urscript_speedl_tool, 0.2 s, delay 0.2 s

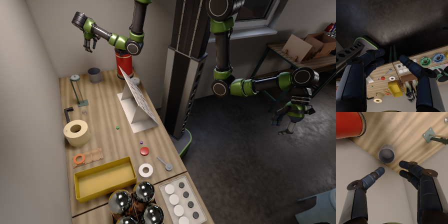R -475 716 1199, -9 100 3, -33 0 -94, 31, tips 0 -25 145, 12 24 146, -12 23 146. L 564 590 484, 0 100 0, -3 0 -100, 32, tips 0 25 145, 12 -24 146, -12 -24 146. Base. Camera 1041, 8 74 67, 99 -11 0

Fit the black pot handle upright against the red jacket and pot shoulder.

speedl(in_tool([-0.088, 0.175, 0.004, 0.01, -0.03, -0.25]), a=5) # right
rq_move(189) # right
set_thumb([0.000, 0.000, 0.000]) # right
set_index([0.000, 0.000, 0.000]) # right
set_middle([0.000, 0.000, 0.000]) # right
speedl(in_tool([0.000, 0.000, 0.000, 0.00, 0.00, 0.00]), a=5) # left
rq_move(190) # left
set_thumb([0.000, 0.000, 0.000]) # left
set_index([0.000, 0.000, 0.000]) # left
set_middle([0.000, 0.000, 0.000]) # left
set_base([0.000, 0.000, 0.00])
